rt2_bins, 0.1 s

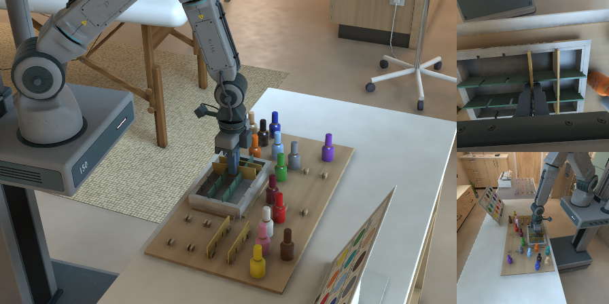R 457 156 59, 1 0 -100, 10 100 0, 3. Base. Camera 897 -1149 1043, -27 78 -56, 95 31 -3

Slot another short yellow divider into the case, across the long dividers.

0 128 128 126 127 129 128 255 128 128 128
